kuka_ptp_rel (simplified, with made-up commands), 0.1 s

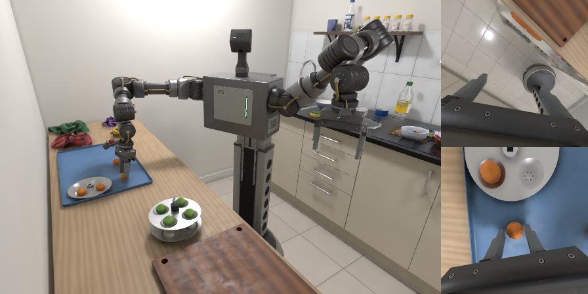R joints 96 47 -109 107 -71 -11 -21, 534 -342 39, 20 -4 -98, -17 -98 0, 41. L joints -8 133 8 106 -73 40 119, 388 528 320, 0 0 -100, 0 -100 0, 110. Torso joints 738. Base. Camera 1187 655 643, -76 -52 -39, -57 82 0

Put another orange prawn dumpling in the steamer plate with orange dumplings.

R: PTP_REL {A1 -0.20, A2 -0.02, A3 -0.03, A4 -0.06, A5 0.14, A6 -0.17, A7 -0.07}
L: PTP_REL {A1 0.02, A2 -0.04, A3 -0.04, A4 -0.01, A5 0.00, A6 -0.02, A7 -0.05}
